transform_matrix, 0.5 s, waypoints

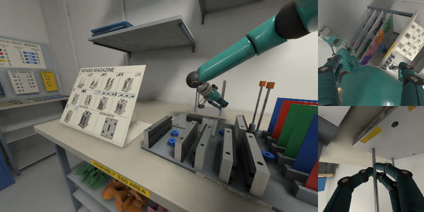R 306 -687 73, -37 -73 -58, 89 -46 0, 0, tips 0 -2 142, 12 15 143, -12 7 147. L 95 361 86, 40 -71 -58, 61 -27 75, 126, tips 0 75 145, 12 -74 147, -12 -74 147. Base. Head -46 16. Camera 174 -68 228, 67 -69 -28, -72 -70 0
right matrix: 0.263 0.890 -0.371 0.306 0.516 -0.455 -0.726 -0.687 -0.815 0.000 -0.579 0.073; gripper: 0.000; thumb: 0.000 -0.002 0.142; index: 0.012 0.015 0.143; middle: -0.012 0.007 0.147
left matrix: 0.688 0.608 0.397 0.095 0.650 -0.272 -0.710 0.361 -0.323 0.746 -0.582 0.086; gripper: 0.126; thumb: 0.000 0.075 0.145; index: 0.012 -0.074 0.147; middle: -0.012 -0.074 0.147
base: 0.000 0.000 0.000
head: -0.801 0.280

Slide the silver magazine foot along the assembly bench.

right matrix: 0.260 0.890 -0.375 0.292 0.513 -0.456 -0.727 -0.677 -0.818 -0.004 -0.575 0.074; thumb: 0.000 0.023 0.124; index: 0.012 -0.002 0.137; middle: -0.012 -0.020 0.131
left matrix: 0.688 0.607 0.397 0.094 0.650 -0.271 -0.710 0.362 -0.324 0.747 -0.581 0.085
